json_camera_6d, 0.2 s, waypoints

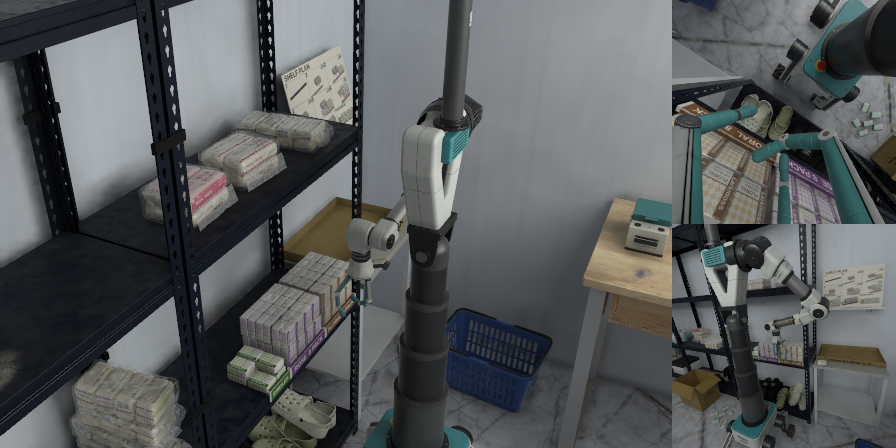R 76 281 2309, 0 88 48, -38 45 -81, 78, tips 0 -49 199, -31 -18 157, -45 26 199. Base. Camera 2117, 0 -87 -49
{"arm": {"position": [0.076, 0.281, 2.309], "rotation": [0.924, 0.183, -0.336, -0.383, 0.446, -0.809], "gripper": 0.078, "thumb": [0.000, -0.049, 0.199], "index": [-0.031, -0.018, 0.157], "middle": [-0.045, 0.026, 0.199]}, "base": [0.000, 0.000, 0.000]}

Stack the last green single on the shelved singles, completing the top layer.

{"arm": {"position": [0.076, 0.281, 2.309], "rotation": [0.924, 0.183, -0.336, -0.382, 0.445, -0.810], "gripper": 0.078, "thumb": [0.000, -0.049, 0.199], "index": [-0.031, -0.017, 0.157], "middle": [-0.044, 0.026, 0.199]}, "base": [0.001, -0.044, 0.000]}
